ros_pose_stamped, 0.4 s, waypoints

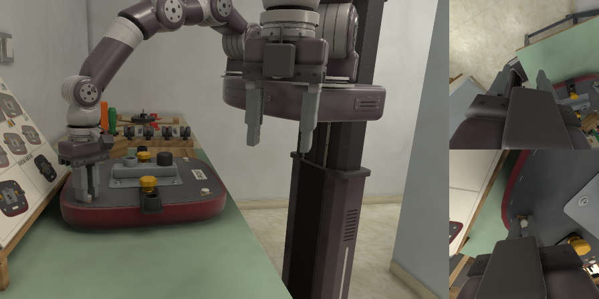R 524 3 876, 0 0 -100, -80 -60 0, 17. L 298 405 1073, 0 0 -100, 70 -71 0, 58. Base. Camera 536 764 1156, -40 -89 -23, -92 40 4
right_pose: {position: {x: 0.5240, y: 0.0034, z: 0.8763}, orientation: {x: -0.895, y: 0.445, z: 0.000, w: 0.001}}
right_gripper: {position: 0.0173}
left_pose: {position: {x: 0.2975, y: 0.4048, z: 1.0730}, orientation: {x: -0.925, y: -0.381, z: -0.001, w: 0.002}}
left_gripper: {position: 0.0578}
base: {forward: 0.0000, left: 0.0000, turn_left: 0.000}

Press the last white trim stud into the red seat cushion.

right_pose: {position: {x: 0.5240, y: 0.0034, z: 0.8683}, orientation: {x: -0.895, y: 0.445, z: 0.001, w: 0.000}}
right_gripper: {position: 0.0003}
left_pose: {position: {x: 0.2977, y: 0.4038, z: 1.0732}, orientation: {x: -0.925, y: -0.381, z: -0.001, w: 0.002}}
base: {forward: 0.0001, left: 0.0000, turn_left: 0.000}
